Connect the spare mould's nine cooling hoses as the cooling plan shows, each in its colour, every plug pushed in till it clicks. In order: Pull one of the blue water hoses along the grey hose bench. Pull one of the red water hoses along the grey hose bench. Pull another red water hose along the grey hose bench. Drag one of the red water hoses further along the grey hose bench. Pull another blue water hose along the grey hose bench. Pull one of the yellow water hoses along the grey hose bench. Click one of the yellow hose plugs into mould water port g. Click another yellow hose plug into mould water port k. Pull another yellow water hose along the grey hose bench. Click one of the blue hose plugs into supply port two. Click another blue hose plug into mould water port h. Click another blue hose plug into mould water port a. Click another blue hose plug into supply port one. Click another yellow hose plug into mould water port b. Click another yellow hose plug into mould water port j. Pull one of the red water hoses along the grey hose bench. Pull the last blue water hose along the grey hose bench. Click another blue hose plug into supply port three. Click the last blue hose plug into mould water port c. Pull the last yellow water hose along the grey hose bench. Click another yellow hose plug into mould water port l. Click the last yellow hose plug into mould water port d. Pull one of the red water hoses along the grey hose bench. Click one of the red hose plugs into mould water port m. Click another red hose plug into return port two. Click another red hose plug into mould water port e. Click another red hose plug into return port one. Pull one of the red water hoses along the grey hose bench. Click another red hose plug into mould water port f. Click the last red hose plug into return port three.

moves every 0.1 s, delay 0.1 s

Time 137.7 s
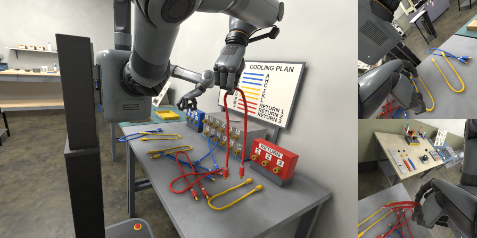C517 R540514384514597520442525422000t518534607i524552608m506545564r486543556e494469328 L515561495500600500591500541025t517483608i527425609m506457575r487460567e468504546

R513503503499502500500e513499504
R518503504499503500500e519501505
R523504505499504500500e524503507
R525505505499504500500e523502508
R524506505500504500500e517496511
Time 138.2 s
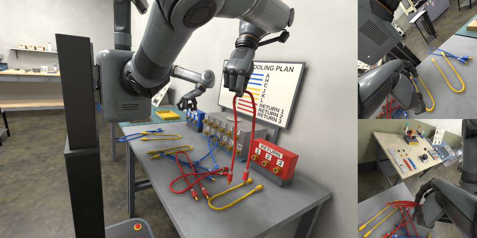C517 R549516386515597518438523425000t518534607i524552608m506545564r486543556e505470332 L516561495500600500591500540025t517483608i527425609m506457575r487460567e468504546

R523505505500504500500e508482519
R529505506499505500500e505468532
R536506509499506500500e512469541
R541510510499506500500
R540514507499506500500
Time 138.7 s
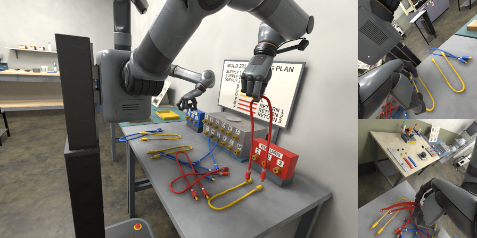C517 R566520390514598515430521432000t518534607i524552608m506545564r486543556e511458350 L515561495500600500591500540025t517483608i527425609m506457575r487460567e468504546

R528522499499506499500t503521489e519502519
R513530491499505499500
R495532485500503500500
R481531482500502500500
R475530482
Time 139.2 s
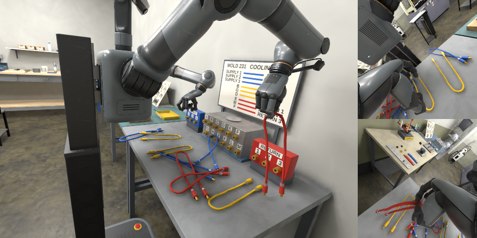C517 R574535387514598512424518438000t518534607i524552608m506545564r486543556e516461351 L516561495500600500591500541025t517483608i527425609m506457575r487460567e468504546

R474529482499500501500
R475529481
R475529481499500501500
R473528481499500502500e488515478
R472527480498500502500e487498492
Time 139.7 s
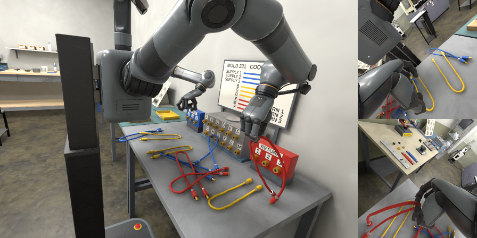C517 R561551376513598511424517438000t518535607i524552608m506545564r486543556e511470336 L516561495500600500591500541025t517483608i527425609m506457575r487460567e468504546

R473526481498500502500e487487502
R473526481498500503500
R474528481498500503500
R476530482499500502500
R478532483499500502500
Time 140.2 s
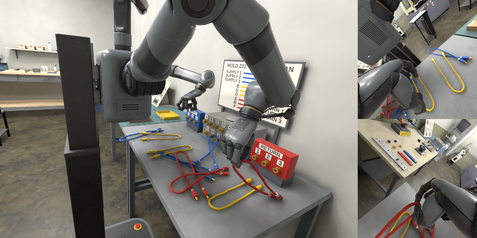C517 R546567365510599508423512437000t518535607i524552608m506545564r486543556e506465337 L515561495500600500591500541025t517483608i527425609m506457575r487460567e468504546

R479533484498500503500
R481535486498500503500
R482536488498500503500
R483536488498500502500
R484537488498500502500
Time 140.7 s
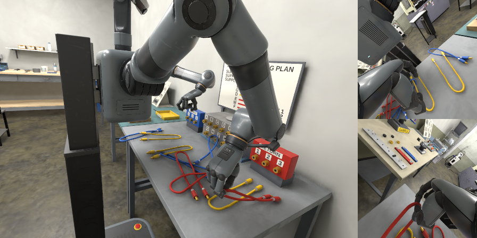C517 R536587357505600504423506437000t518535607i524552608m506545564r486543556e511475332 L516561495500600500591500541025t517483608i527425609m506457575r487460567e468504546

R485536489498500502500
R486533491498500502500
R488529492498500502500
R488524492
R488516492499500501500
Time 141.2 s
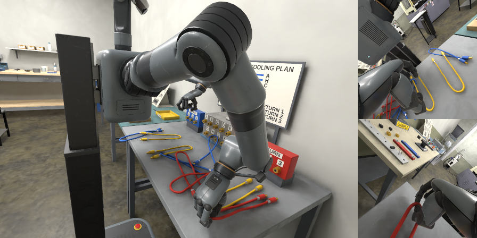C517 R529605351501600501422502437000t518535607i524552608m506545564r486543556e512492325 L516561495500600500591500540025t517483608i527425609m506457575r487460567e468504546

R489510492
R492505494
R495502496
hold
R499500500
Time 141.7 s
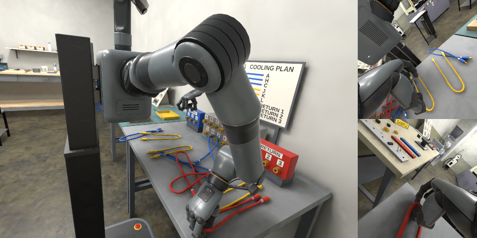C517 R525610347501600500422501437000t518535607i524552608m506545564r486543556e512493325 L516561495500600500591500540025t517483608i527425609m506457575r487460567e468504546

R499500500
hold
hold
hold
Rt502518492i499484490
Rt500504504i500500504m500499504r500499504
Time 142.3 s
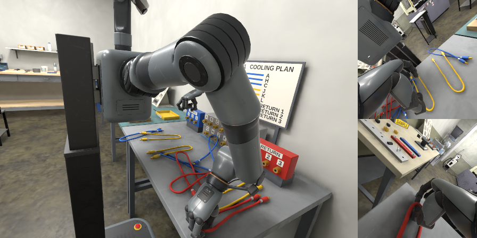C517 R524610347501600500422501437000t518534607i524552608m506545564r486543556e512492325 L516561495500600500591500540025t517483608i527425609m506457575r487460567e468504546

Rt499481513i502522512m500500506r500499505
Rt500472512i503532511m500498508r500497508
Rt500471508i503533507m500499508r500498507
Rt500474504i503527503m500500506r500499505
R501505500500500501500t499479501i502519501m500501503
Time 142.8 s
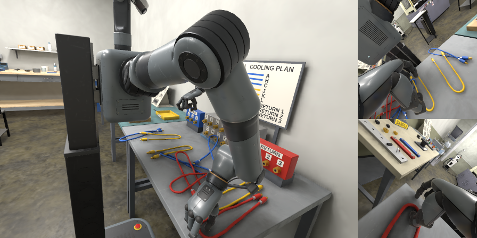C517 R524608347501600500422501437032t518514620i527583621m506543573r487540565e512491325 L515561495500600500591500540025t517483608i527425609m506457575r487460567e468504546

Rt499482500i501512500
R502505500t499483500i500499500
R502504501t499487500i499492501
R502501502t499492500
R502499502t499498500
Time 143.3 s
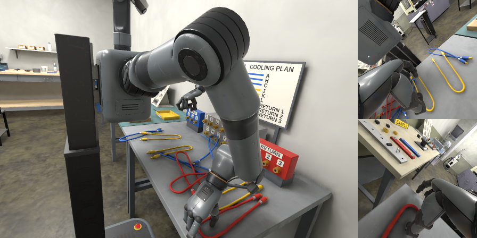C517 R524608347501600500422501437056t517495620i528591622m506544575r487540567e512491325 L515561495500600500591500540025t517483608i527425609m506457575r487460567e468504546

R502497501t500505501i500496500
R502495501t500508500
R502492502t501509500
R503488503t500507500
R506480504t500504500i500501500
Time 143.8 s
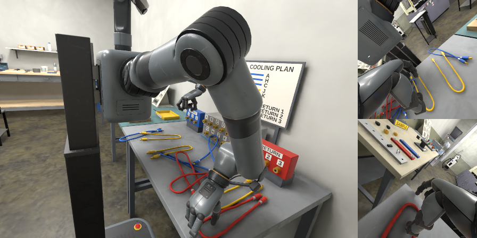C517 R525606348500600500422500437047t517502621i527587622m506544575r487540567e512488327 L516561495500600500591500541025t517483608i527425609m506457575r487460567e468504546

R510470507
R512468509
R509475507
R505485504
R502494501
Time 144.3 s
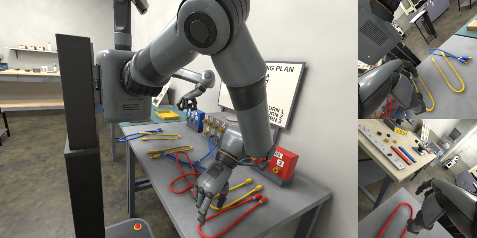C517 R530591352500600500422500437045t517505621i527588622m506544575r487540567e511476332 L515561495500600500591500541025t517483608i527425609m506457575r487460567e468504546

hold
hold
hold
R499492501t500504494i500495493 L504504497500502498500t501499500
R499482502t500511487i499489487 L509510492501505495500t501495499i500504499m500500499r500500499
